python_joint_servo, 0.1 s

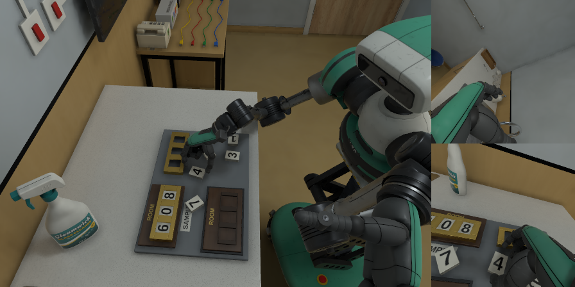R joints 54 17 -33 109 14 -105 73, 579 -86 55, 17 31 -94, 85 -52 -1, 36, tips 15 12 124, 15 81 126, 6 43 75, -10 40 66, -22 39 60. L joints 88 0 13 113 -34 -98 90, 515 400 497, 100 -1 8, -3 -95 30, 96, tips 15 12 123, 21 -106 124, 4 -106 125, -13 -107 122, -28 -104 102. Torso joints 206. Base. Camera 641 479 823, -14 -63 -76, -98 21 0
right.servo_j([0.950, 0.303, -0.574, 1.910, 0.239, -1.832, 1.280])
right.gripper.move(0.036)
right.move_thumb(0.015, 0.012, 0.124)
right.move_index(0.015, 0.081, 0.126)
right.move_middle(0.006, 0.043, 0.075)
right.move_ring(-0.010, 0.040, 0.066)
right.move_little(-0.022, 0.039, 0.060)
left.servo_j([1.533, -0.008, 0.227, 1.964, -0.588, -1.712, 1.574])
left.gripper.move(0.096)
left.move_thumb(0.015, 0.012, 0.123)
left.move_index(0.021, -0.106, 0.124)
left.move_middle(0.004, -0.106, 0.125)
left.move_ring(-0.013, -0.107, 0.122)
left.move_little(-0.028, -0.104, 0.102)
torso.move(0.206)
base.move(0.000, 0.000, 0.000)

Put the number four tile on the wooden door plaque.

right.servo_j([0.913, 0.316, -0.580, 1.914, 0.225, -1.796, 1.286])
right.move_thumb(0.014, 0.012, 0.125)
right.move_index(0.015, 0.082, 0.126)
right.move_ring(-0.010, 0.040, 0.067)
right.move_little(-0.021, 0.039, 0.060)
